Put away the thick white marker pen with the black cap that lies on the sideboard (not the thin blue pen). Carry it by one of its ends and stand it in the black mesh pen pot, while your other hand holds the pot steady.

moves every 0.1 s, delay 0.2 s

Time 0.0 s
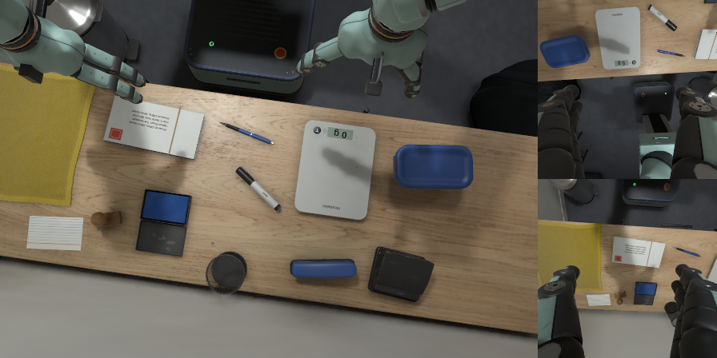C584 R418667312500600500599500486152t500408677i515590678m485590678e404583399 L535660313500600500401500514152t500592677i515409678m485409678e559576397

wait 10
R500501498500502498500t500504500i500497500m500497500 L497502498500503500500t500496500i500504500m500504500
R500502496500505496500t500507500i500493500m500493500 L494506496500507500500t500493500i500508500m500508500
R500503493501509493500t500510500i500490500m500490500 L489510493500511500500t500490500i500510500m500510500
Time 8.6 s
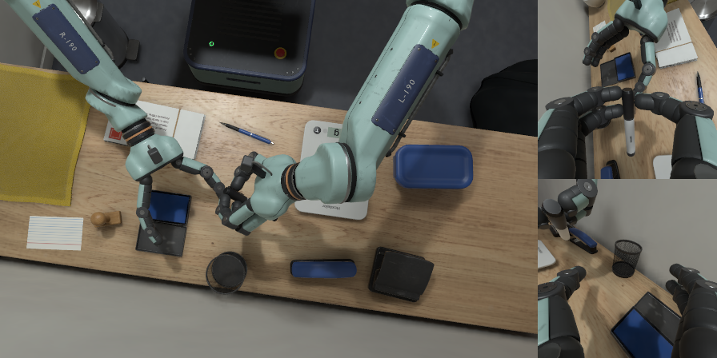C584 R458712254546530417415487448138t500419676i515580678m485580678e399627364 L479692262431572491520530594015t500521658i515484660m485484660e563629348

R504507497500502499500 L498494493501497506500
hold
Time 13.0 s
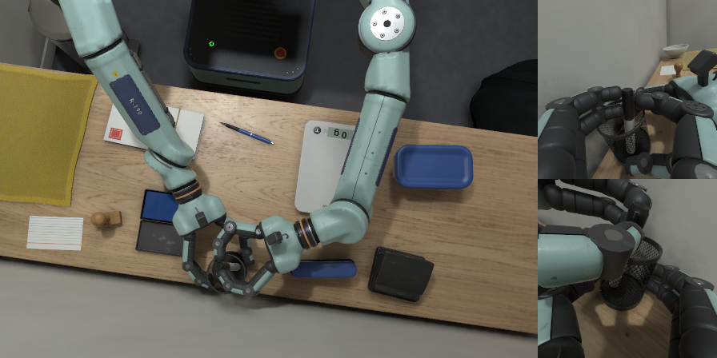C584 R473726226540529413411490456075t500446677i515544678m485542678e418655354 L472707228408516463466518592016t500522659i515484660m485484660e552678339

Lt500500499i500498500m500498500
Lt500501500
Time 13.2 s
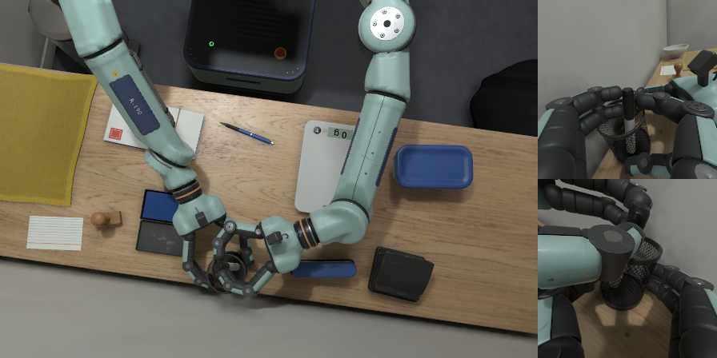C584 R473726226540529413411490456074t500446677i515544678m485542678e418655354 L472707228408516463466518592018t500523659i515483660m485483660e552678339

Lt500505500i500494500m500494500
Lt500507500i500492500m500493500
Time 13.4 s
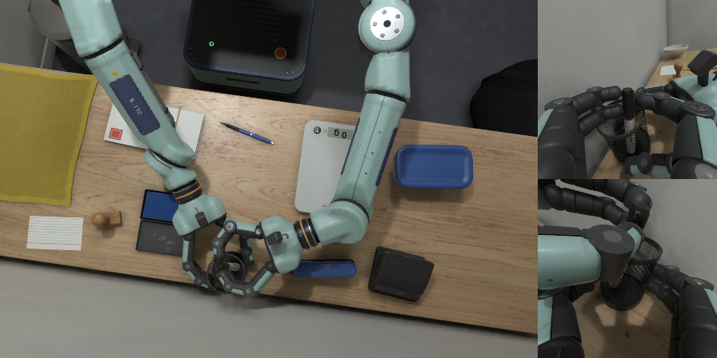C584 R473726226540529413411490456074t500446677i515544678m485542678e418655354 L472707228408516463466518592019t500523659i515482660m485482660e552678339

Lt500504500
Lt500501500i500496500
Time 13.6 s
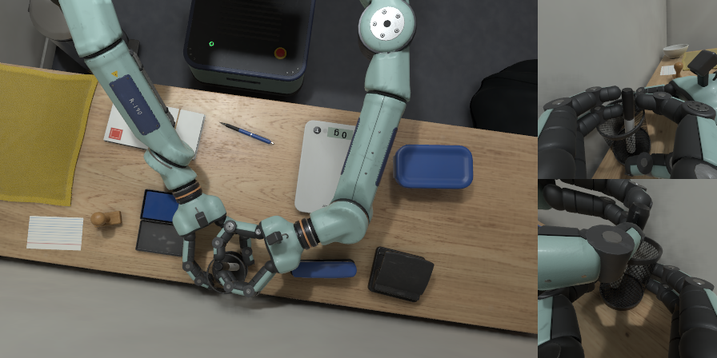C584 R473726226540529413411490456075t500446677i515544678m485542678e418655354 L472707228408516463466518592024t500526659i515480660m485479660e552678339

Lt500498500
hold
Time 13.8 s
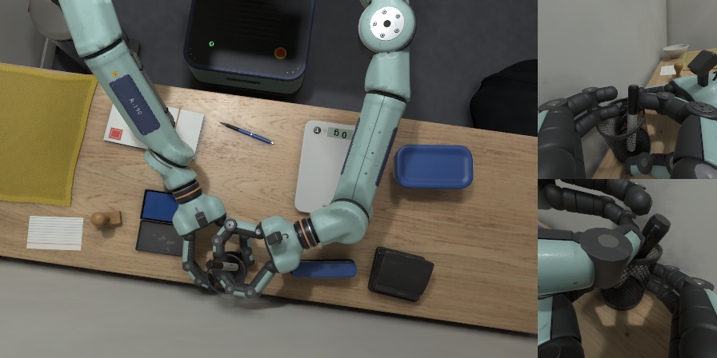C584 R473726226540529413411490456075t500446677i515544678m485542678e418655354 L472707228408516463466518592031t500529659i515475660m485475660e552678339

hold
hold
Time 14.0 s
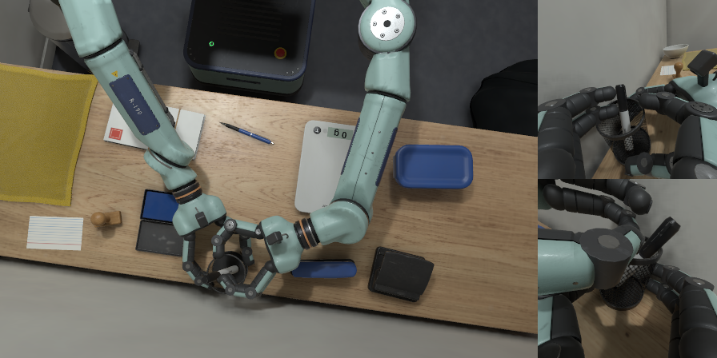C584 R473726226540529413411490456075t500446677i515544678m485542678e418655354 L472707228408516463466518592031t500528659i515474660m485475660e552678339

Rt500506500i500494500m500496500 L503498501t500503500i500497500m500497500
Rt500499500i500499500m500499500 L507496503t500506500i500494500m500493500
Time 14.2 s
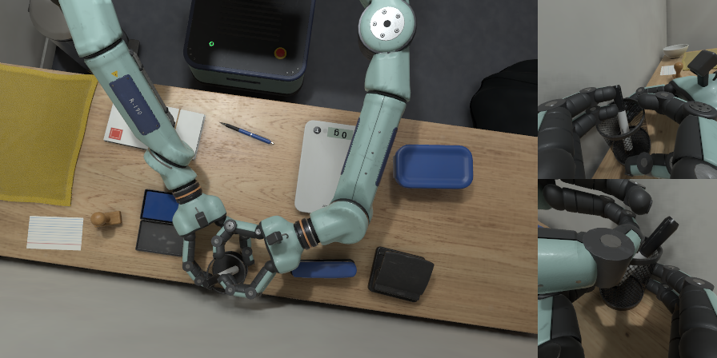C584 R473726226540529413411490456075t500446677i515544678m485542678e418655354 L472707228408516463466518592030t500527659i515474660m485475660e552678339

Ri500501500m500501500 L513493505t500509500i500492499m500491499
Rt500499500 L518490507i500494500e527495505
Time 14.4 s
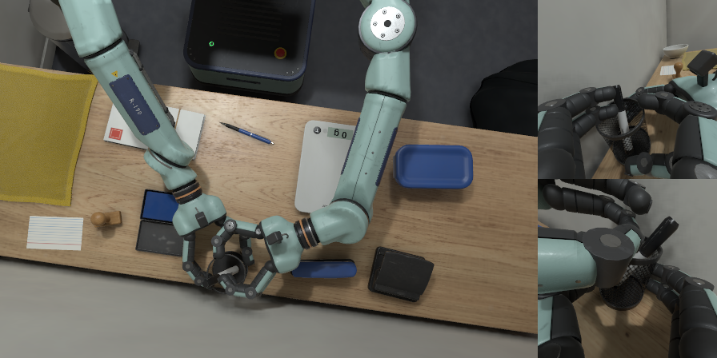C584 R473726226540529413411490456075t500445677i515544678m485542678e418655354 L473707229408516463466518592032t500528659i515473660m485474661e554677340

Ri500501500m500501500 L523485509t500504500i500496500m500496500
Rt500499500i500501500m500501500 L527483511
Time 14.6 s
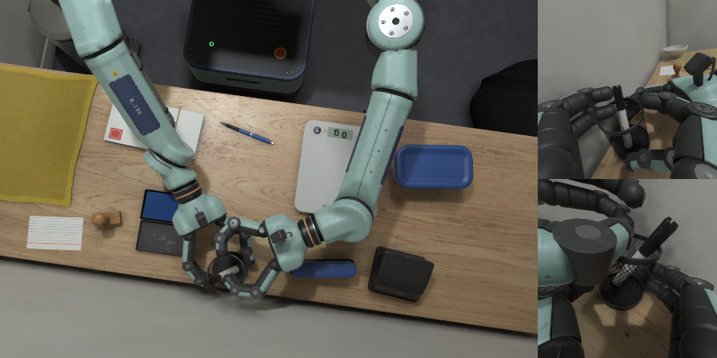C584 R473726226540529413411490456078t500444677i515545678m485543678e418655354 L476705230408516463466518592043t500534659i515468660m485468660e560676341

Rt500495500i500505500m500506500 L530480512
R500500501t500491500i500514500m500513500 L530480513
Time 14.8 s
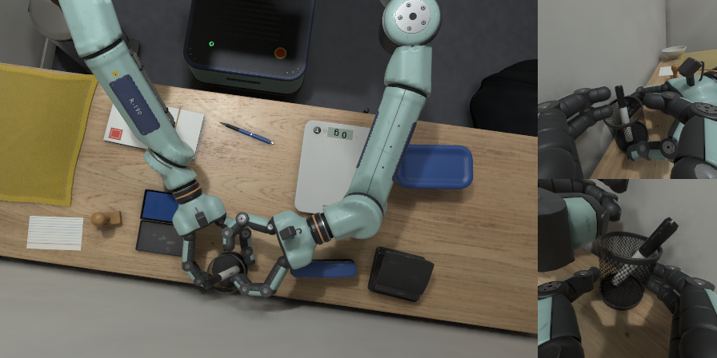C584 R474726226540529413411490456078t500444677i515546678m485543678e418655354 L481702232409516463466518592047t500536659i515466660m485466660e568673343

R498498505t500490500i500515500m500517500 L529479512
R495496511t500489500i500514500m500516500 L527479511
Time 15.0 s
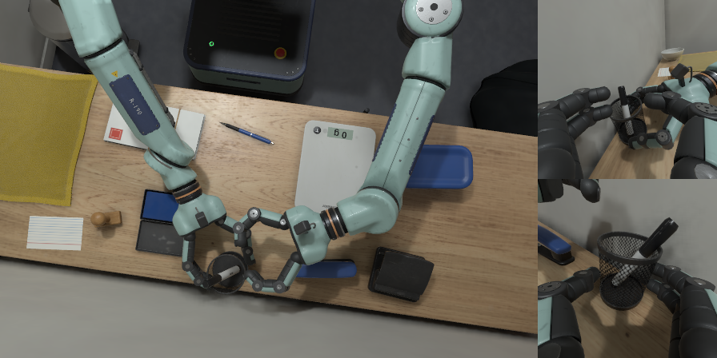C584 R474726226540529413411490456083t500441677i515548678m485546678e418655354 L488698234409516463465518592048t500536659i515466660m485465660e575670346

R490492521t500489500i500512500m500514500 L523481510
R487488529t500487500i500511500m500512500e483466508 L519485508
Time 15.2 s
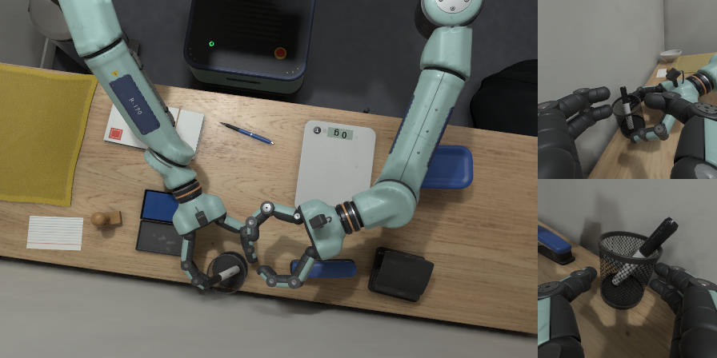C584 R473726227540529413411490456100t500435677i515558679m485557678e417652354 L494693237409516463465518592048t500536659i515466660m485465660e581666348

R484484535t500492500i500510500m500510500 L513489506
R483482538t500496500 L508493504
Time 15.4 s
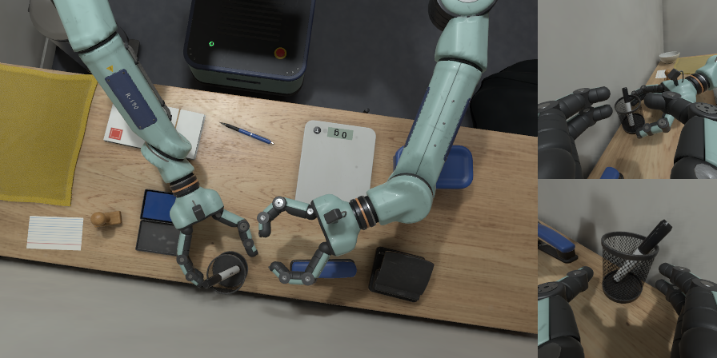C584 R471724232539529413411490456115t500428677i515565679m485565678e414645356 L499690239409516463466518592048t500536659i515466660m485465660e584663350

R483482536t500501500 L504496502
R486483532t500502500
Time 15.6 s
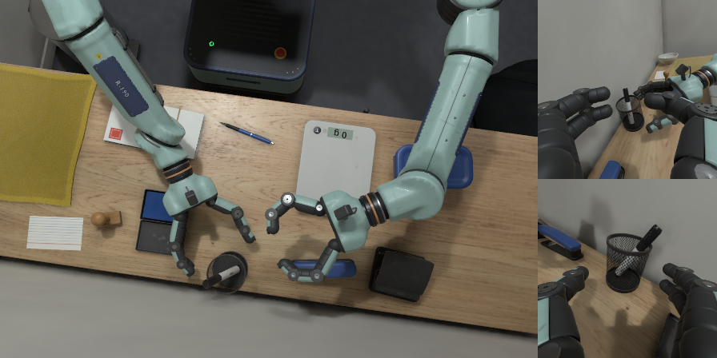C584 R467721240539529413411490456127t500422677i515571679m485571678e410636359 L501688240408516463466518592048t500536659i515466660m485465660e586662351

R490487523t500502500
R494492514t500502500
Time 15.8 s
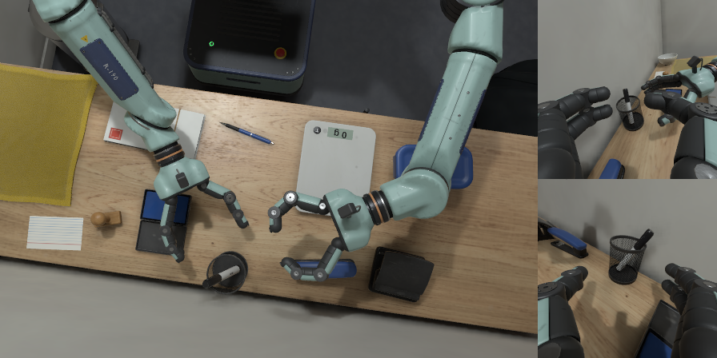C584 R463717248539529413411490456127t500423677i515573679m485572678e408629362 L502687240408516463466518592048t500536659i515466660m485465660e586662351

R497496507
hold
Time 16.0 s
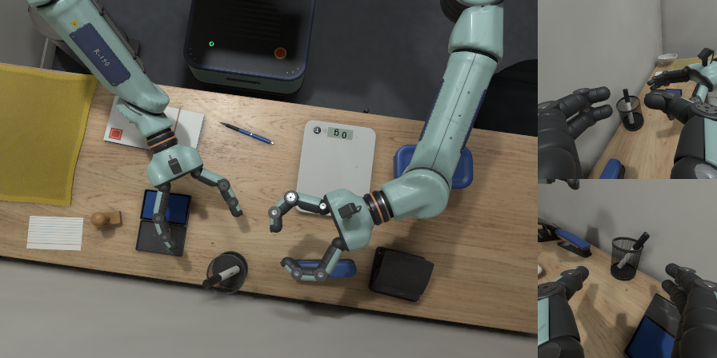C584 R462714252539529413411490456126t500424677i515573679m485572678e406625363 L502687240408516463466518592048t500536659i515466660m485465660e586662351

hold
hold
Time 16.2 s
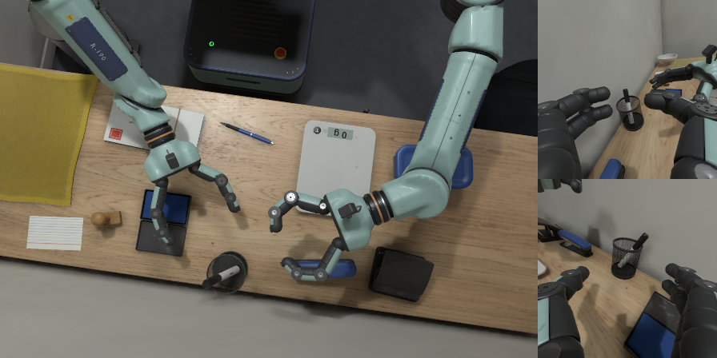C584 R461714253539529413411490456125t500425677i515573679m485572678e406625363 L502687240408516463466518592048t500536659i515466660m485465660e586662351

hold
L500500500
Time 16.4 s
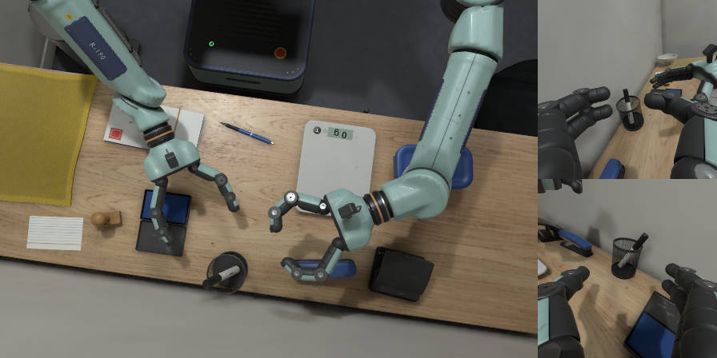C584 R461714253540529413411490456125t500425677i515573679m485572678e406625363 L502687240408516463466518592048t500536659i515466660m485465660e586662351

hold
hold
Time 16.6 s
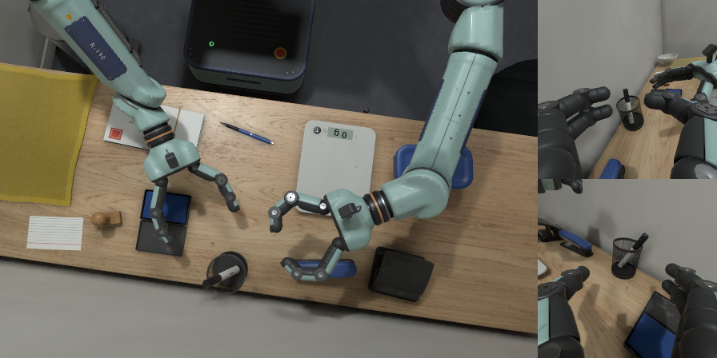C584 R461714253540529413411490456125t500425677i515573679m485572678e406625363 L502687240408516463466518592048t500536659i515466660m485465660e586662351

hold
hold
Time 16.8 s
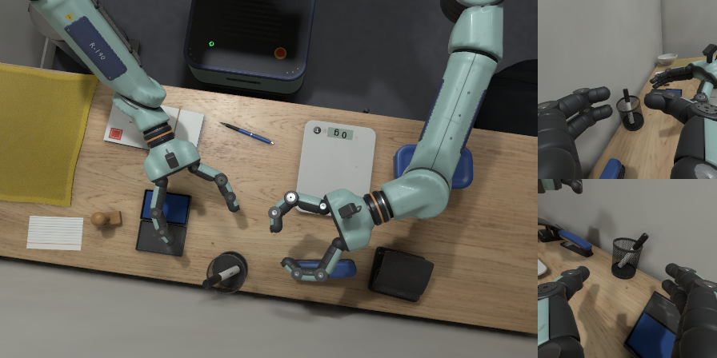C584 R461714253540529413411490456125t500425677i515573679m485572678e406625363 L502687240408516463466518592048t500536659i515466660m485465660e586662351

hold
hold
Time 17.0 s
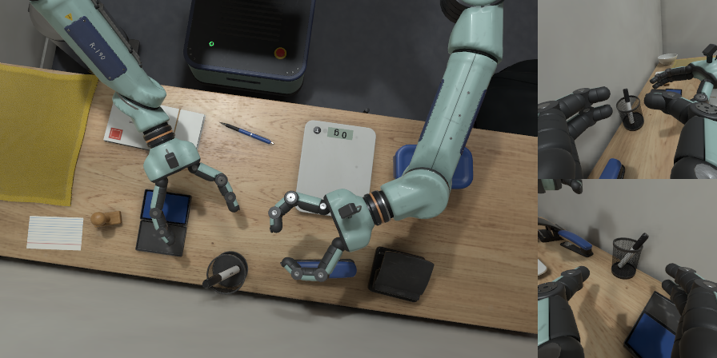C584 R461714253540529413411490456125t500425677i515573679m485572678e406625363 L502687240408516463466518592048t500536659i515466660m485465660e586662351

done
